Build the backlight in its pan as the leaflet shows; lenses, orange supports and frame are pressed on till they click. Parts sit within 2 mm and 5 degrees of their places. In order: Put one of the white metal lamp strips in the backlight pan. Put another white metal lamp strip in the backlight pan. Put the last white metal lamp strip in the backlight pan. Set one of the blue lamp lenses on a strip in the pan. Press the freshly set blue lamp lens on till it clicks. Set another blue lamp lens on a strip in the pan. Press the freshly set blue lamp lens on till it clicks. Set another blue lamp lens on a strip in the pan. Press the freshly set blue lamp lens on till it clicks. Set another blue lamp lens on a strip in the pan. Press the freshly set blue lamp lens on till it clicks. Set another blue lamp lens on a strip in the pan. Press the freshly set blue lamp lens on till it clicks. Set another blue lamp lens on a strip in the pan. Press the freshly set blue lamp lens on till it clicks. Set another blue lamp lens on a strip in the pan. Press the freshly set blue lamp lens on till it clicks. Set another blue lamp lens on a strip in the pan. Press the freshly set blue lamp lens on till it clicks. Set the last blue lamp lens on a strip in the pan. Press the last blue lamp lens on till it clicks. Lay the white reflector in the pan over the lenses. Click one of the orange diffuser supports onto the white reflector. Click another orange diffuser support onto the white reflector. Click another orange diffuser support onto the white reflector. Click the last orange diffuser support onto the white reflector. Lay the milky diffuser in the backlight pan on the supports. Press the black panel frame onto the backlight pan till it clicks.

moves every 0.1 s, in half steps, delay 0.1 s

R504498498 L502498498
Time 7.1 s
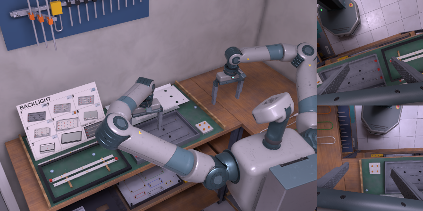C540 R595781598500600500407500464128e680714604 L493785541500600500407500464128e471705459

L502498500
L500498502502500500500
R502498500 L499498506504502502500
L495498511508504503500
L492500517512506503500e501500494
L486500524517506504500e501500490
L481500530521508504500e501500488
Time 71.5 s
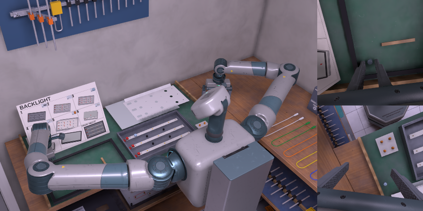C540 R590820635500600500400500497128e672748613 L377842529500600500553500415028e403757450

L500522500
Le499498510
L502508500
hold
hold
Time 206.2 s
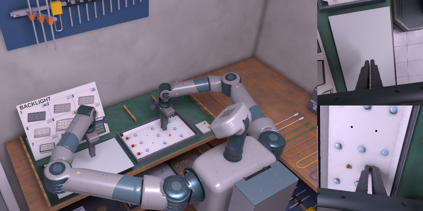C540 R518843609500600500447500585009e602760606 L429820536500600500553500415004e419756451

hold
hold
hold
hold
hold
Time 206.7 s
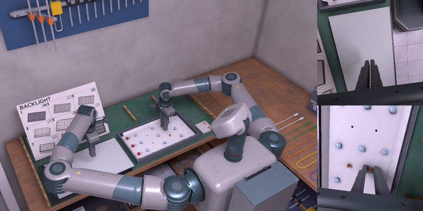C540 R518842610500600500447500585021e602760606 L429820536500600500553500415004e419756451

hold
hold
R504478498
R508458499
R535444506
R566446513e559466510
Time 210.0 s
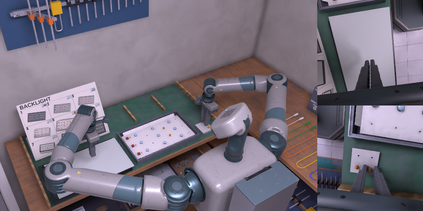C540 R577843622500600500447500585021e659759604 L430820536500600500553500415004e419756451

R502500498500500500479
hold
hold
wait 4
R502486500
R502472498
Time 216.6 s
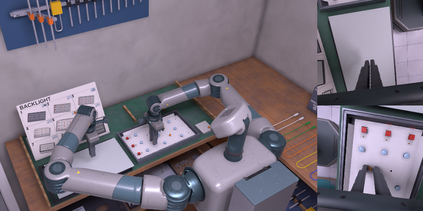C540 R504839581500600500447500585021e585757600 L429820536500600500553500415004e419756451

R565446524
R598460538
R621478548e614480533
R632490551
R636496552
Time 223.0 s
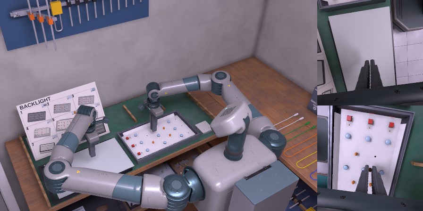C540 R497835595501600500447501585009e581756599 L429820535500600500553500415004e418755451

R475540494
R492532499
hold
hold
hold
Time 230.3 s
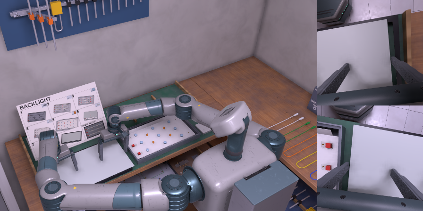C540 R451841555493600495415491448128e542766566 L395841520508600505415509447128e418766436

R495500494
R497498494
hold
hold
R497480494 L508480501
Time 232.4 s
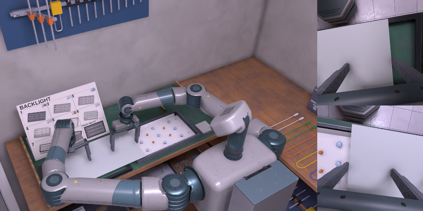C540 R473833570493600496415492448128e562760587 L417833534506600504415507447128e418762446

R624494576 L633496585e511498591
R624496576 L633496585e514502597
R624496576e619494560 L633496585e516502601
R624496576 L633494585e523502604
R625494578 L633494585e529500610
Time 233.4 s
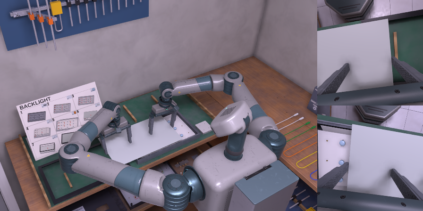C540 R519833600493600496415492448128e611759608 L462833565506600504415507447128e428761485

R609496567 L620496574
R592500555 L601500562
R562508536 L573508543
R534516519 L545516526
R513514505 L523516512
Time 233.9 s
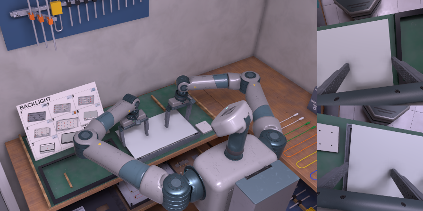C540 R538834612493600496415492448128e628760609 L482834577506600504415507447128e436763500

R502508498
hold
hold
hold
R495502494 L504498504
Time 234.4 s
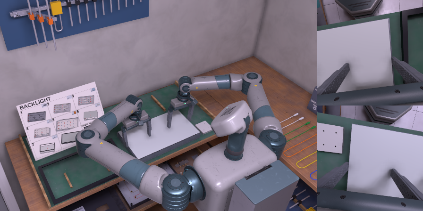C540 R539836613493600496415492448128e628761609 L483836578507600504415508447128e437764501

R493504493 L502502504
R493504493
L504500502
R497498494 L504498500
R498498496 L502496500
R500498498 L500496498
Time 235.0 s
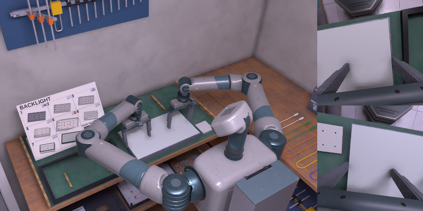C540 R539837613493600496415492448128e628761609 L482837578507600504415508447128e437764501

R502498498 L498496496
R504498500
L496498496
R504496500 L498494496
R504492500 L498492496
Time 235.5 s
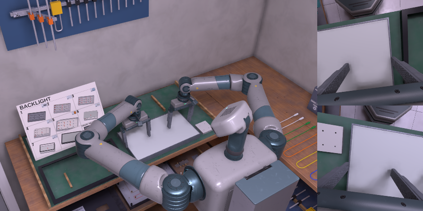C540 R539837613493600496415491448127e629761609 L482837578507600505415509447128e436764500

hold
L500492498
hold
hold
hold
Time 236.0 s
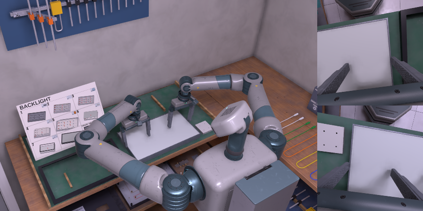C540 R539836613492600495415491448128e629761609 L482836578507600505415509447128e436764500

hold
hold
R500498498
R498498496
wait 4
R497476494500502500500e490484499 L495478494e502502502
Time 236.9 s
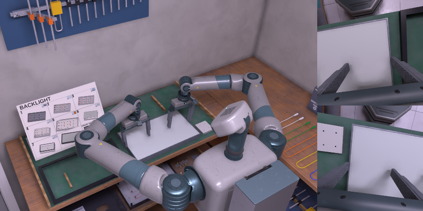C540 R539836613492600495415491448128e629761609 L482836578507600505415509447128e436764500

R490460485500506500500 L483460492500494500500
R465456457500520498500 L446460479500480500500e481474470
R438470426500536498460 L406472465498464500460e466472443
R414486402500548496460 L373488453496452500460
R404496391500556496460 L358496448496444500460
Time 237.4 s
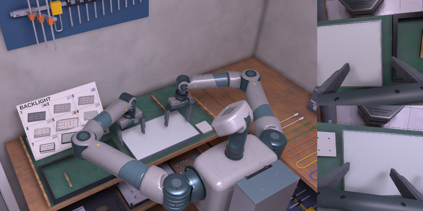C540 R530830602493600497407492465087e621756609 L467830573506600505427508432088e431760492

R400498388500558496460 L352498447496440500460
R402498385500560498460 L352500447496440500460
R402500385500562498475 L354500447496438502460
R402500383498564498500e372492465 L354500447496438502462
R402500385498564498500 L354500447496436502500
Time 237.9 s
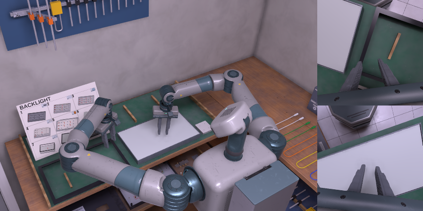C540 R512831582495600499400495501030e597755605 L441831564504600504456506410043e424760477

R402500385498564498500 L352500447496436502500
R402502383500564498500 L352500447496436502500
R402502383500564498500 L354500447496436502500
R404500385500564498500 L354500447496436502500
R404500385498564498500 L354500447496438502500
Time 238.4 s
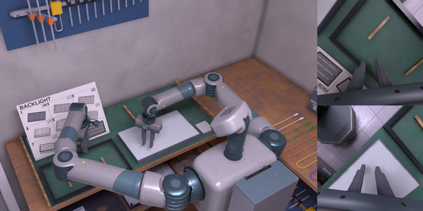C540 R492831560497600500410497543030e572754593 L412831554503600503498503400030e421761467

R404500385498562498500 L354498447496438502500e499498492
R404500383498562498500 L356498446496440502500
R404500385500560498500 L356498446496440502500
R410502391500556498500 L362500448496444504500
R424514409500546498500 L385512457496454504500
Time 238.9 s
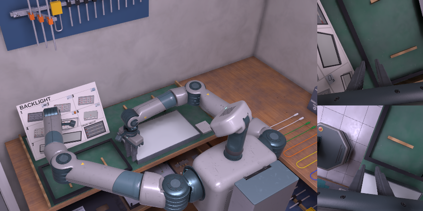C540 R473832538500600500435500576030e549755575 L383832543502600501538500408030e421761466

R445528431500534500500 L414526469498466504500
R468538459 L448538481498480504500
R486542479500510502500 L475542490
R495532490 L492532497500496502500
hold
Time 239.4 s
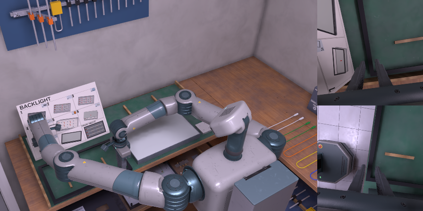C540 R465838529501600500447500585030e541759566 L371838539500600500552500415030e422764471

hold
hold
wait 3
R504498500
R506498501 L506496497
hold
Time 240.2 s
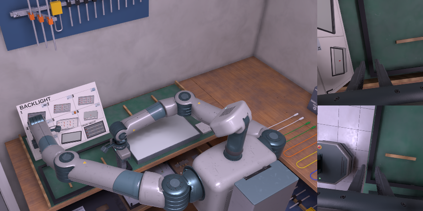C540 R465839529500600500447500585030e541760566 L371839539500600501552500415030e422765470

hold
L504496500
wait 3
R504504500 L504504500
R504512500 L504510500
R504516498 L504516500
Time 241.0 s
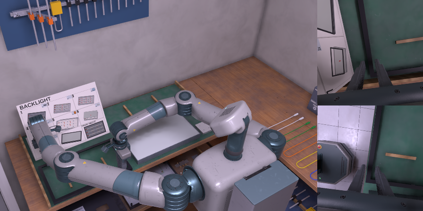C540 R465840529500600500447500585030e541760566 L371840539500600501552500415030e422765471

R502518498 L504516500
L504510498
hold
R504500500
hold
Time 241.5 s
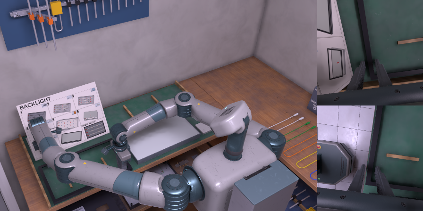C540 R465843529500600500447500585030e541762566 L371843539500600501552500415030e422766471

R504498500500500500470 L504498500500500500470
hold
hold
hold
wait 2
R502476500 L504476500
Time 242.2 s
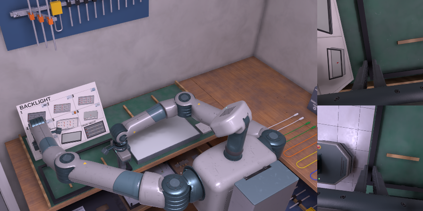C540 R465843529500600500447500585014e541762566 L371843539500600500552500415014e422766471

R504456502 L506454499
R515436509 L517434506
R534432519 L534428517
R566446539 L566446539
R595468561 L597466560
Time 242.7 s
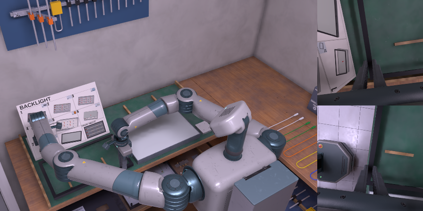C540 R469833532500600500447500585014e545755570 L375833542500600501553500415014e422761470

R618486576 L618486574
R627492582e611484599 L629492581e510492537
R631494583e614484593 L633496583
R633496583 L633496581
R633498583 L633496581
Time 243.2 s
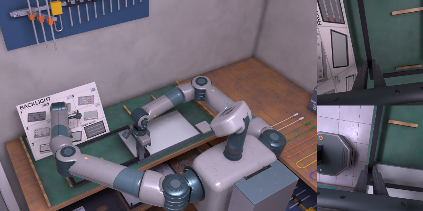C540 R495831549500600500447500585014e566752589 L401831559500600500553500415014e424759475

R631498583 L633498583
R633498585 L633498583
R633498585 L633498583
R633498585 L633496583
R631498583e641500544 L633496583
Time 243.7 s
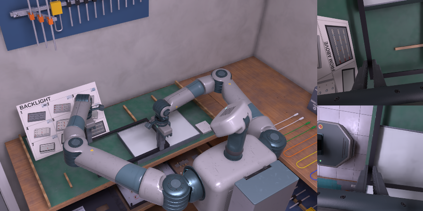C540 R520831566500600500447500585014e593751603 L426831575500600500553500415014e429759488

R631498583e644496536 L633496583
R633498583 L633496583
R633500583 L633496583
R631500583 L633496581
R621500578 L622498576500500500500
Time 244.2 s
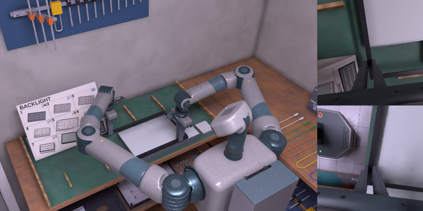C540 R543831580500600500447500585014e622751608 L449831590500600500553500415014e440759505

R607500567 L607500565
R577508548e584506495 L577508546
R547516529 L547514527
L521514512
R506508503
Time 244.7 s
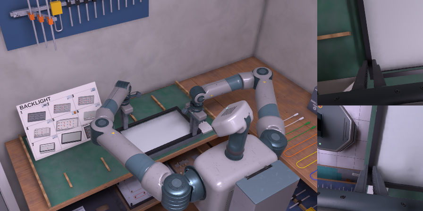C540 R558833590500600500447500585014e640752608 L464833600500600500553500415014e449761516

R502502500
hold
hold
L502498496
hold
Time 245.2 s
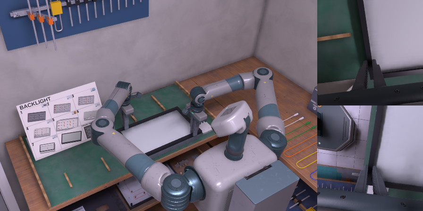C540 R558834590500600500447500585014e640753608 L464834600500600500553500415014e449761516

hold
R498498496
hold
R498498496
hold
R498498498
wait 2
R498500498
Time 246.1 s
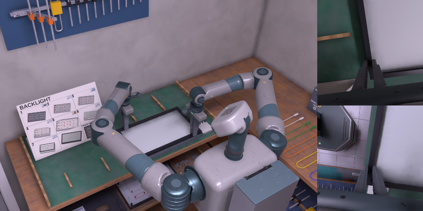C540 R558834590500600500447500585014e640753608 L464834600500600500553500415014e449761516

R496502498 L502500496
R496506498 L502504496
R498510498 L502510496
R498514498 L502514498
R498516498 L504516498
R498516498 L504516498
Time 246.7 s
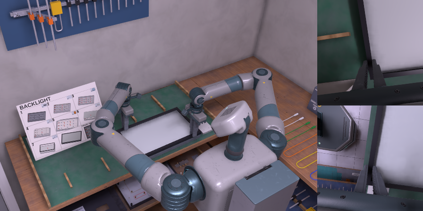C540 R558836590500600500447500585014e639754608 L463836600499600500553500415014e449762516

R500514498 L504514498
L504510498
R498504498
hold
R498502498
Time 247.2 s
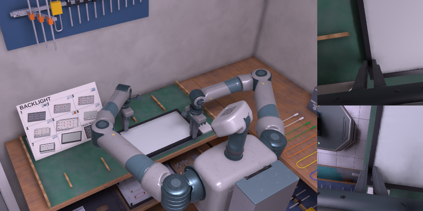C540 R558838590500600500447500585014e639755608 L463838600500600500553500415014e449763516

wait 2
R498510498 L502508498
R498516498 L502516498
R498518498
hold
R498510498 L504508498
R498504498 L504502498
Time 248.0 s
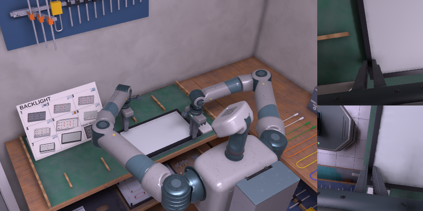C540 R558838590500600500447500585014e639756608 L463838600499600501553501415014e450764516

R498498498 L504496498
R498494498 L504492498
R498492498
hold
L504490496
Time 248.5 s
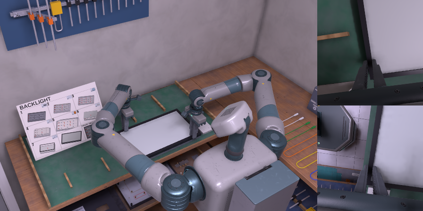C540 R558838590501600500447501585014e639755608 L463838600499600500553500415014e449764516

hold
hold
hold
R498492496500500502510 L504490498500500498510
hold
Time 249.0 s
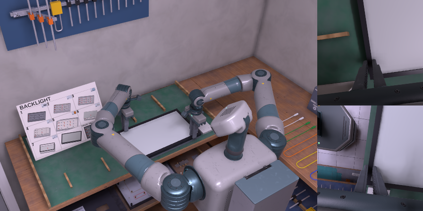C540 R558838590501600500447501585016e639755608 L463838600499600500553500415014e449763515

hold
L500500498500500500500
hold
hold
hold
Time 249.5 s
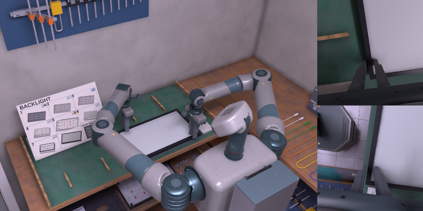C540 R557837590500600500447500585024e639755608 L464837600500600500553500415024e449763516

R502498498
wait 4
L498500496
hold
hold
hold
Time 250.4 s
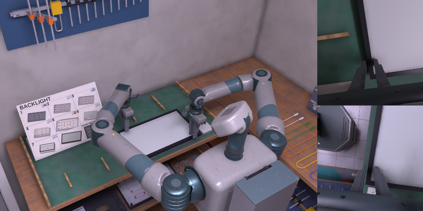C540 R557837590500600500447500585024e639755608 L463837600500600500553500415024e449763516

L500498496
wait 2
R500482498 L500480498
R500462496 L502462496
R503440492 L505438491
R508424483e508458495 L508424483
